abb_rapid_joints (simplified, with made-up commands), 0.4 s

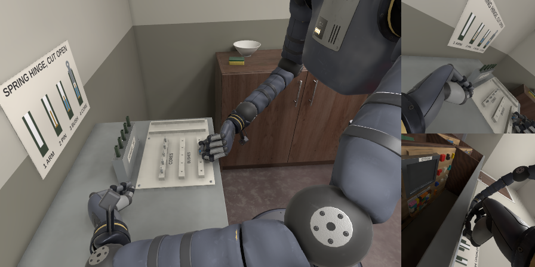R joints -10 28 -42 108 -14 1 -57, 420 -26 22, 97 14 -17, -15 99 0, 0, tips 18 37 106, 19 52 107, 6 45 65, -10 42 57, -22 41 52. L joints 44 30 -51 46 135 -63 -26, 592 139 68, -37 -86 -34, -92 40 0, 0, tips 14 -39 123, 21 -48 125, 4 -49 125, -12 -51 122, -28 -53 110. Torso joints 788. Base. Camera 436 547 499, -4 -81 -58, -100 7 -3
T_ROB_R: MoveAbsJ [-10.3,28.1,-41.7,107.7,-14.1,1.1,-56.7], v10, fine, tool0;
T_ROB_R: g_MoveTo 0.0;
T_ROB_R: Set_thumb [17.7,37.5,106.0];
T_ROB_R: Set_index [19.3,52.0,107.1];
T_ROB_R: Set_middle [6.3,44.6,64.6];
T_ROB_R: Set_ring [-9.6,42.0,57.1];
T_ROB_R: Set_little [-21.7,41.1,52.0];
T_ROB_L: MoveAbsJ [43.8,30.3,-50.9,46.1,135.3,-63.2,-25.8], v10, fine, tool0;
T_ROB_L: g_MoveTo 0.0;
T_ROB_L: Set_thumb [13.6,-39.2,123.0];
T_ROB_L: Set_index [21.2,-48.1,124.9];
T_ROB_L: Set_middle [3.8,-49.0,124.5];
T_ROB_L: Set_ring [-12.3,-50.9,121.8];
T_ROB_L: Set_little [-27.6,-53.1,109.6];
Set_torso [788.4];
Set_base [0.0,0.0,0.0];

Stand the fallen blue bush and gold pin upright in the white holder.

T_ROB_R: g_MoveTo 4.8;
T_ROB_R: Set_thumb [17.6,31.8,105.9];
T_ROB_R: Set_index [18.2,60.9,107.0];
T_ROB_R: Set_middle [6.3,44.6,66.6];
T_ROB_R: Set_ring [-9.7,42.0,59.1];
T_ROB_R: Set_little [-21.7,41.1,54.0];
T_ROB_L: Set_thumb [14.3,-42.2,122.8];
T_ROB_L: Set_index [22.2,-51.1,124.9];
T_ROB_L: Set_middle [3.9,-49.3,123.9];
T_ROB_L: Set_ring [-12.3,-51.2,121.7];
T_ROB_L: Set_little [-27.5,-53.5,109.6];
Set_base [0.1,0.0,0.0];
